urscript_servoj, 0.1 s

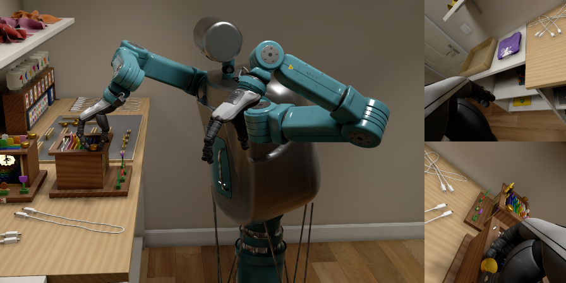R joints 129 -3 -96 82 81 -100 110, 537 44 154, -1 1 -100, 88 -48 -1, 19, tips 14 31 123, 24 65 124, 6 65 124. L joints 92 123 -33 130 103 -91 39, 297 470 246, 0 0 -100, -91 -42 0, 96, tips 15 12 123, 21 -106 124, 4 -106 125. Torso joints 179. Base. Camera 705 1598 638, -30 -91 -30, -95 31 1
servoj([2.2440, -0.0578, -1.6719, 1.4386, 1.4125, -1.7472, 1.9261]) # right
rq_move(205) # right
set_thumb([0.014, 0.031, 0.123]) # right
set_index([0.024, 0.065, 0.124]) # right
set_middle([0.006, 0.065, 0.124]) # right
servoj([1.6033, 2.1413, -0.5690, 2.2647, 1.8064, -1.5897, 0.6831]) # left
rq_move(0) # left
set_thumb([0.015, 0.012, 0.123]) # left
set_index([0.021, -0.106, 0.124]) # left
set_middle([0.004, -0.106, 0.125]) # left
set_torso([0.179])
set_base([0.000, 0.000, 0.0000])

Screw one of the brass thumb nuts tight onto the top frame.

servoj([2.2305, 0.0339, -1.6477, 1.5620, 1.3457, -1.6350, 1.7436]) # right
rq_move(198) # right
set_thumb([0.014, 0.030, 0.123]) # right
set_index([0.024, 0.066, 0.124]) # right
set_middle([0.006, 0.066, 0.124]) # right
servoj([1.6032, 2.1409, -0.5667, 2.2659, 1.8078, -1.5905, 0.6850]) # left
